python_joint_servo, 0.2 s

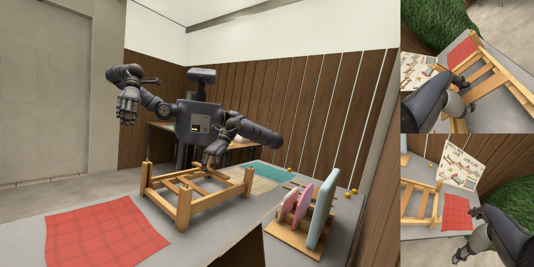R joints 11 120 5 121 104 -57 35, 443 -360 293, 0 0 -100, 100 0 0, 96, tips 15 -12 123, 21 106 124, 4 106 125, -13 107 122, -28 104 102. L joints 75 27 -73 109 69 -68 19, 484 -29 119, 0 0 -100, -50 86 0, 25, tips 15 -26 125, 24 -66 126, 6 -66 125, -10 -43 56, -22 -42 51. Torso joints 596. Base. Camera 1195 -282 390, -95 26 -16, 24 96 13
right.servo_j([0.188, 2.097, 0.090, 2.106, 1.811, -0.990, 0.611])
right.gripper.move(0.096)
right.move_thumb(0.015, -0.012, 0.123)
right.move_index(0.021, 0.106, 0.124)
right.move_middle(0.004, 0.106, 0.125)
right.move_ring(-0.013, 0.107, 0.122)
right.move_little(-0.028, 0.104, 0.102)
left.servo_j([1.314, 0.480, -1.277, 1.896, 1.203, -1.191, 0.335])
left.gripper.move(0.025)
left.move_thumb(0.015, -0.026, 0.125)
left.move_index(0.024, -0.066, 0.126)
left.move_middle(0.006, -0.066, 0.125)
left.move_ring(-0.010, -0.043, 0.056)
left.move_little(-0.022, -0.042, 0.051)
torso.move(0.596)
base.move(0.000, 0.000, 0.000)

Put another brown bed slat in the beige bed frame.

right.servo_j([0.189, 2.097, 0.089, 2.106, 1.811, -0.991, 0.611])
left.servo_j([1.273, 0.467, -1.303, 1.887, 1.150, -1.161, 0.340])
left.gripper.move(0.011)
left.move_thumb(0.018, -0.042, 0.121)
left.move_index(0.023, -0.056, 0.123)
left.move_middle(0.006, -0.060, 0.123)
left.move_ring(-0.010, -0.042, 0.056)
left.move_little(-0.021, -0.041, 0.051)
